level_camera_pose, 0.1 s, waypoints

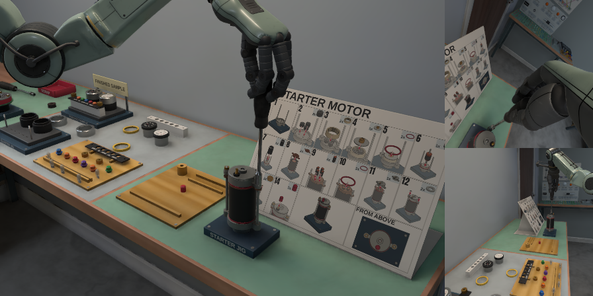R 68 249 790, 1 100 1, 73 0 -68, 18, tips 19 47 149, 28 80 152, 6 88 150, -16 63 143. Base. Camera 580, 0 42 91, 100 1 0
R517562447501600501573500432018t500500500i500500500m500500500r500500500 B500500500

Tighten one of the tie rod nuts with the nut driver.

R518562447500600500561501421004t501511496i500497499m500494499r500499500
